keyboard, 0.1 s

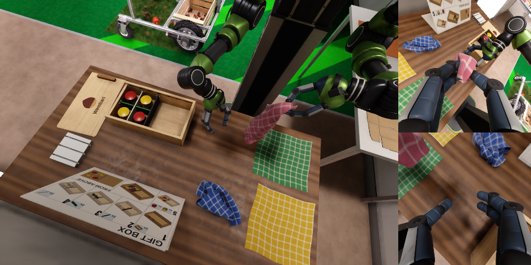R 124 658 333, 24 83 -51, -88 -2 -47, 46, tips 0 -32 145, 12 31 147, -12 31 147. L 301 449 296, -76 65 -8, -36 -31 88, 0, tips 0 5 146, 12 -7 148, -12 -4 147. Base. Camera 813, 6 91 41, 100 -7 0

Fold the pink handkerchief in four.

R> d1 k1 l1 L> r2 s2
